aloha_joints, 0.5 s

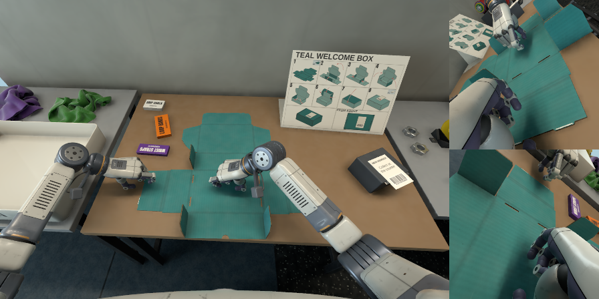R joints 22 16 -38 94 51 -73 -42, 467 -13 13, 0 0 -100, 18 98 0, 28, tips 16 17 107, 16 77 108, 6 44 74, -10 40 66, -22 39 60. L joints 12 39 -11 84 88 -79 -80, 474 275 23, 4 -21 -98, -17 96 -21, 28, tips 17 -17 107, 16 -77 108, 6 -44 74, -10 -40 66, -22 -39 59. Torso joints 741. Base. Head 0 52. Camera 124 0 666, 62 0 -79, 0 -100 0
[0.211, 0.679, -0.201, 1.474, 1.536, -1.378, -1.389, 0.29, 0.017, -0.017, 0.107, 0.016, -0.077, 0.108, 0.006, -0.044, 0.074, -0.010, -0.040, 0.066, -0.022, -0.039, 0.059, 0.386, 0.284, -0.662, 1.638, 0.889, -1.279, -0.738, 0.30, 0.016, 0.017, 0.107, 0.016, 0.077, 0.108, 0.006, 0.044, 0.074, -0.010, 0.040, 0.066, -0.022, 0.039, 0.060, 0.741, 0.000, 0.000, 0.000, 0.000, 0.907]

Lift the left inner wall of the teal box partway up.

[0.230, 0.660, -0.247, 1.443, 1.474, -1.358, -1.390, 0.29, 0.016, -0.018, 0.107, 0.016, -0.077, 0.108, 0.006, -0.044, 0.074, -0.010, -0.040, 0.065, -0.021, -0.039, 0.059, 0.375, 0.275, -0.671, 1.586, 0.886, -1.235, -0.776, 0.30, 0.016, 0.017, 0.106, 0.016, 0.077, 0.108, 0.006, 0.044, 0.074, -0.010, 0.040, 0.066, -0.021, 0.039, 0.060, 0.741, 0.000, 0.000, 0.000, -0.001, 0.907]
